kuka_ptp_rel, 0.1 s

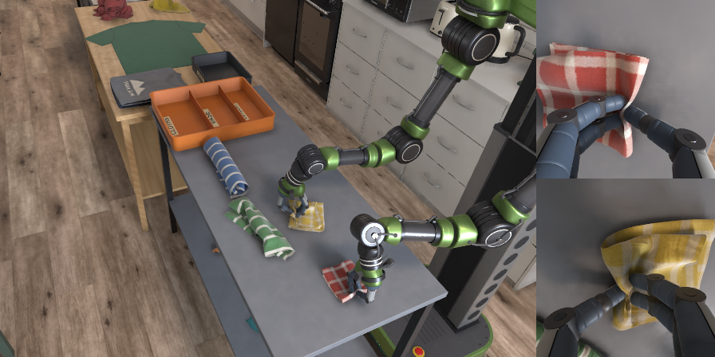R joints 4 14 85 -11 -71 -158, 584 -263 19, -15 8 -99, -90 41 17, 3, tips 0 -8 141, 12 12 144, -12 11 144. L joints -18 19 78 -30 -105 -78, 559 94 19, -1 -17 -99, 1 99 -17, 0, tips 0 7 140, 12 -10 144, -12 -10 144. Torso joints 688. Base. Camera 1160 633 1083, -35 -67 -65, -91 42 5

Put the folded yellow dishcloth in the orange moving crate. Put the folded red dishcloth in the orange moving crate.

R: PTP_REL {A1 -0.05, A2 0.04, A3 -0.11, A4 -0.10, A5 -0.06, A6 0.03}
R: GRIP(2.5)
R: SET_thumb({thumb_x 0.0, thumb_y -5.2, thumb_z 3.1})
R: SET_index({index_x 0.0, index_y 3.6, index_z 2.0})
R: SET_middle({middle_x 0.0, middle_y 3.7, middle_z 2.0})
L: SET_thumb({thumb_x 0.0, thumb_y 4.0, thumb_z 2.9})
L: SET_index({index_x 0.0, index_y -2.4, index_z 1.5})
L: SET_middle({middle_x 0.0, middle_y -2.8, middle_z 1.5})
